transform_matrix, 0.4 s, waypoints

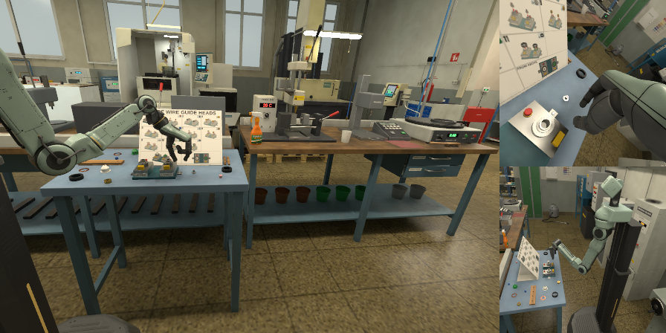R 421 -421 956, 1 2 -100, 17 -98 -2, 12, tips 20 34 149, 20 78 150, 8 52 90, -13 48 80. Base. Camera -602 -560 1320, 92 -16 -37, -15 -99 5
matrix: 0.985 0.173 0.011 0.421 0.173 -0.985 0.017 -0.421 0.013 -0.015 -1.000 0.956; gripper: 0.012; thumb: 0.020 0.034 0.149; index: 0.020 0.078 0.150; middle: 0.008 0.052 0.090; ring: -0.013 0.048 0.080
base: 0.000 0.000 0.000

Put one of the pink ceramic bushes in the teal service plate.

matrix: 0.989 0.150 0.004 0.405 0.150 -0.989 0.002 -0.579 0.005 -0.002 -1.000 0.921
